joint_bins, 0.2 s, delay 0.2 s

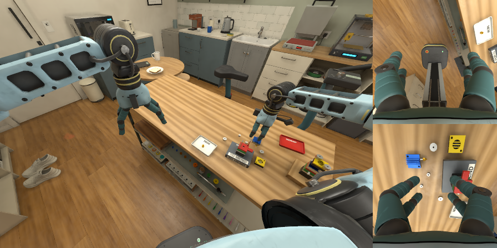R joints 10 101 -24 103 -83 74 63, 387 -496 136, 1 -2 -100, -58 81 -2, 52, tips 18 -34 131, 19 34 131, -19 34 131, -19 -34 131. L joints 110 14 -90 82 -71 97 -20, 457 -2 312, 0 0 -100, 0 -100 0, 112, tips 19 66 131, 19 -66 131, -19 -66 131, -19 66 131. Torso joints 704. Base. Camera 129 -31 605, 65 -25 -71, -35 -94 0

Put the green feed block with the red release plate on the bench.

130 126 129 140 124 129 141 120 128 128 128 128 128 128 128 128 128 128 128 128 128 128 128 128 128 128 128 255 128 128 128 128 128 128 128 128 128 128 128 128 128 128 128 128
